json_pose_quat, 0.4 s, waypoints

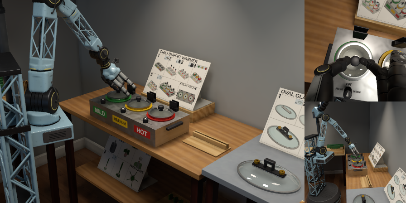R 557 255 177, 44 16 -88, 45 -89 6, 23, tips 0 -24 175, 30 108 170, 0 22 177, -30 98 175. Base. Camera -287 -1910 1066, 41 82 -39, 90 -44 0
{"arm": {"position": [0.557, 0.255, 0.177], "rotation": [0.028, -0.942, -0.233, -0.241], "gripper": 0.023, "thumb": [0.000, -0.024, 0.175], "index": [0.030, 0.108, 0.170], "middle": [0.000, 0.022, 0.177], "ring": [-0.030, 0.098, 0.175]}, "base": [0.000, 0.000, 0.000]}

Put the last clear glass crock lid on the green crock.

{"arm": {"position": [0.557, 0.254, 0.174], "rotation": [0.029, -0.942, -0.233, -0.241], "gripper": 0.025, "thumb": [0.000, -0.026, 0.175], "middle": [0.000, 0.023, 0.177]}}
